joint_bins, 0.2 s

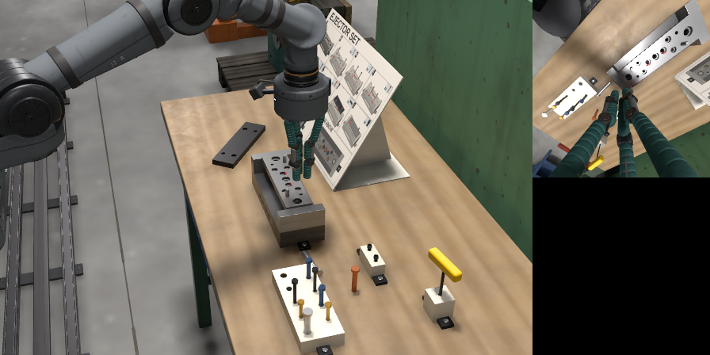R joints -14 -2 63 59 -19 68 -6, 679 171 171, 0 -1 -100, -6 100 -1, 10. Torso joints 938. Base. Camera 336 -968 966, 19 80 -56, 97 -25 -2

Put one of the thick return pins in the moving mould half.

143 121 126 140 132 116 59 66 128 128 128 128
